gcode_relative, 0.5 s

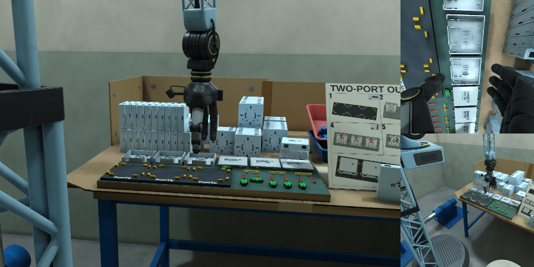R 673 77 91, 5 2 -100, 95 32 6, 101, tips 0 -63 176, 30 61 178, 0 61 178, -30 61 178. Base. Camera -257 -421 339, 86 46 -21, 47 -88 1

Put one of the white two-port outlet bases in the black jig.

G91 G1 X0.9 Y-0.9 Z-5.8 A-0.2 B-0.4 C1.5 S101.5
